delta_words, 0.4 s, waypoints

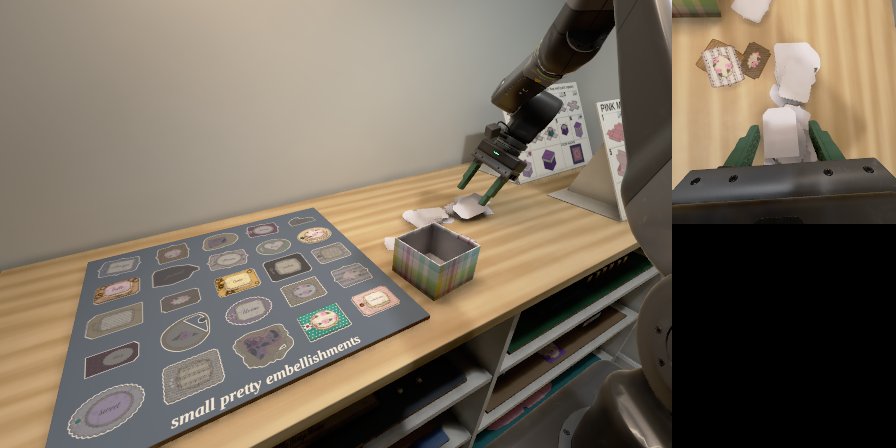R 341 334 746, -46 89 0, -45 -23 86, 63. Base. Camera 403, -1 49 87, 100 1 0

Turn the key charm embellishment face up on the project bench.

R left 2 down 35 tipaway 2 B500500500
